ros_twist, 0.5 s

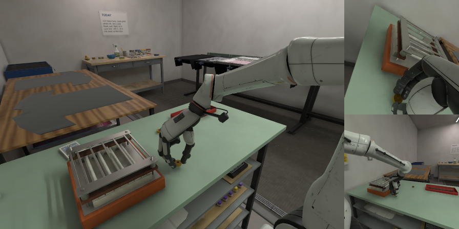R 465 39 41, 0 -2 -100, 41 91 -2, 16, tips 22 44 177, 35 83 179, 9 81 178, -14 59 80, -31 59 73. Base. Camera 57 355 468, 73 -53 -42, -60 -80 -2

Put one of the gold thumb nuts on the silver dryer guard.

twist: {linear: {x: 0.000, y: 0.005, z: 0.046}, angular: {x: 0.00, y: 0.00, z: -0.02}}
gripper: {position: 0.001}
thumb: {thumb_x: 0.000, thumb_y: 0.000, thumb_z: 0.000}
index: {index_x: 0.000, index_y: 0.000, index_z: 0.000}
middle: {middle_x: 0.000, middle_y: 0.000, middle_z: 0.000}
ring: {ring_x: -0.002, ring_y: 0.003, ring_z: -0.002}
little: {little_x: 0.000, little_y: 0.000, little_z: 0.000}
cmd_vel: {linear: {x: 0.000, y: 0.000}, angular: {z: 0.000}}
